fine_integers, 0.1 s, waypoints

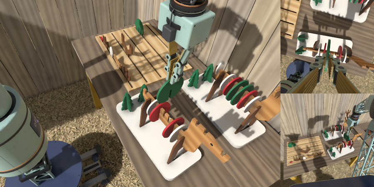R 665 -320 397, 1 2 -100, 14 -99 -2, 7. Base. Camera 336 -698 875, 31 57 -76, 89 -46 1
66462,-31988,39715,-31099,-2225,-120,696,0,0,0

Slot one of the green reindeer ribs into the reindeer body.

65290,-35324,38115,-31289,-2015,64,16,-31,-4,0
